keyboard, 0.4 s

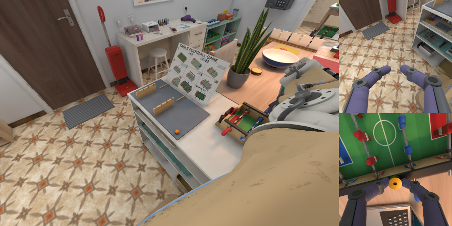R 571 555 477, 0 100 0, -40 0 92, 19, tips 0 -18 146, 0 17 146. L -544 438 -26, -7 64 76, 100 0 9, 17, tips 0 17 146, 0 -17 146. Base. Head -40 48. Camera 654, 0 74 67, 100 0 0

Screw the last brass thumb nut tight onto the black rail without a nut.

R> e47 x15
